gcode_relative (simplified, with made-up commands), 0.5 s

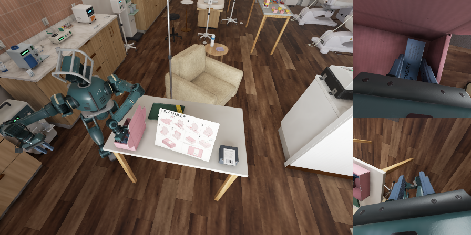R 391 -366 1035, 22 23 -95, -23 -93 -28, 35. L 518 89 890, 28 26 -92, 68 -73 0, 39. Base. Camera 1253 24 1929, -53 36 -76, 57 82 0

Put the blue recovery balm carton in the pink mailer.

T2 G91 G1 X0.3 Y0.2 Z-3.1 A0.0 B0.0 C0.0 S34.8
